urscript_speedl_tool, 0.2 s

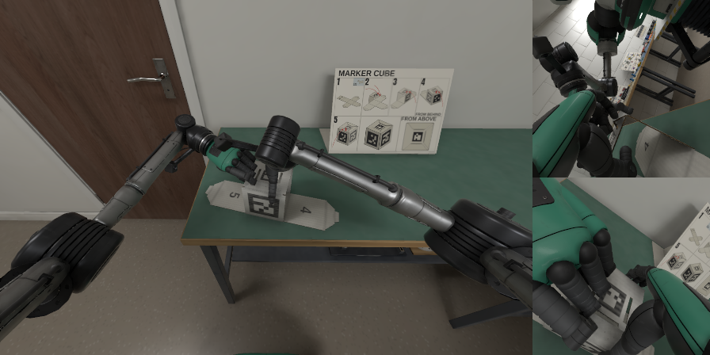R 28 357 357, 1 100 2, 23 -2 97, 96, tips 15 -16 119, 21 114 118, 4 113 119, -13 119 114, -28 115 94. L -37 352 347, 69 72 -10, -44 53 73, 28, tips 16 -17 107, 16 -76 107, 6 -44 75, -10 -40 67, -21 -39 60. Base. Head 0 34. Camera 1258, 0 69 72, 100 0 0

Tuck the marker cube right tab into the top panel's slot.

speedl(in_tool([0.000, 0.000, 0.000, 0.00, 0.00, 0.00]), a=5) # right
rq_move(0) # right
set_thumb([0.002, 0.001, -0.002]) # right
set_index([0.000, 0.000, 0.000]) # right
set_middle([0.000, 0.000, 0.000]) # right
set_ring([0.000, 0.000, 0.000]) # right
set_little([0.000, 0.000, 0.000]) # right
speedl(in_tool([0.000, 0.013, 0.010, 0.00, 0.00, 0.00]), a=5) # left
rq_move(181) # left
set_thumb([0.000, 0.000, 0.000]) # left
set_index([0.000, 0.000, 0.000]) # left
set_middle([0.000, 0.000, 0.000]) # left
set_ring([0.000, 0.000, 0.000]) # left
set_little([0.000, 0.000, 0.000]) # left
set_base([0.000, 0.000, 0.00])
set_head([0.00, 0.00])
